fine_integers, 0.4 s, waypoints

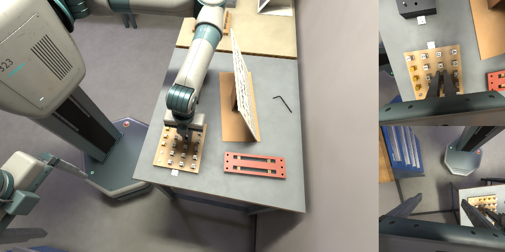R 393 -262 1074, 0 0 -100, 0 100 0, 128. L 523 91 835, 0 -1 -100, 97 26 0, 11. Base. Camera 701 -162 1540, -24 38 -89, 89 44 -5
39317,-26162,107366,-4,-31393,-2,12800,52320,9142,83451,19093,24920,-77,1095,0,0,0

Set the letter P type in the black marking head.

39296,-26150,107386,-3,-31400,-3,12800,51755,10775,88191,19096,24918,-71,728,-2,1,2
